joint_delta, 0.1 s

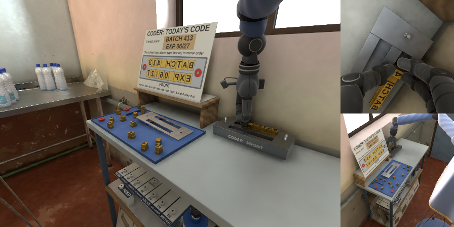R joints 99 44 -107 90 -71 1 102, 886 -324 64, 16 3 -99, 81 57 15, 6, tips 0 -15 175, 15 9 175, -15 17 178. Torso joints 638. Base. Camera 313 -606 320, 58 73 -36, 78 -63 -2

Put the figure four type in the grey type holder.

R513483472479500530507494t500505498i500500500m500490497 B500500500
